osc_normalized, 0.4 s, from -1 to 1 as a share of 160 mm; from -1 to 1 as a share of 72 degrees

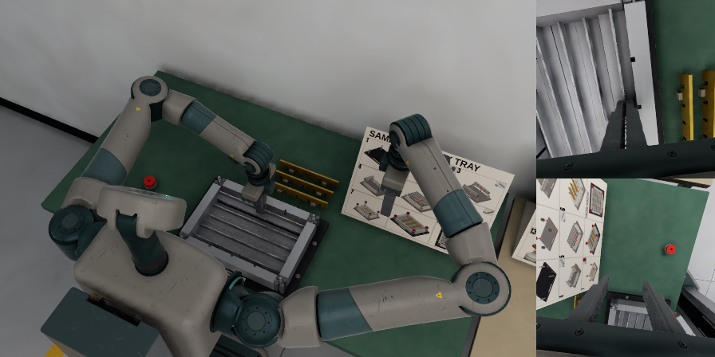R 504 -380 327, 0 0 -100, -100 0 0, 60. L 494 -9 55, 0 0 -100, 100 -1 0, 4. Base. Camera -267 -461 1455, 51 28 -81, 44 -90 -3

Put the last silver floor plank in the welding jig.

[0.000, 0.000, 0.000, 0.000, 0.000, 0.000, 0.06, 0.001, -0.001, -0.068, 0.000, 0.000, 0.000, 1.00, 0.000, 0.000, 0.000]
